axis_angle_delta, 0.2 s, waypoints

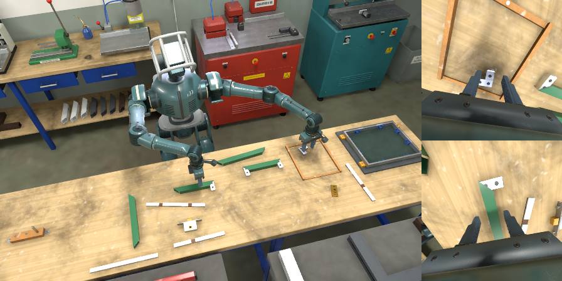R 526 11 975, 1 1 -100, 100 -2 1, 52. L 474 632 974, 1 2 -100, 17 -98 -2, 45. Base. Camera 1445 -69 2250, -67 11 -73, 22 97 -5

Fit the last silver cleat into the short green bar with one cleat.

right position: 0.0 -0.1 -1.4
left position: -0.6 -0.1 -0.8; rotation: 0.00 0.00 1.00 0.8
base: 0.0 0.0 0.0
